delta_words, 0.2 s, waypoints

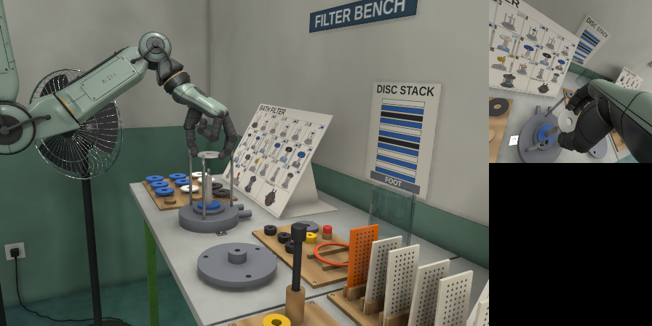R -83 180 882, -1 100 0, 99 1 -14, 49, tips 20 22 148, 31 89 150, 8 90 149, -13 51 67. Base. Camera 353, 0 23 97, 100 -1 0

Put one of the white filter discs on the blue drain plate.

R down 19 away 1 tipaway 0 close 15t501512498i499494499m500494498r500500500 B500500500
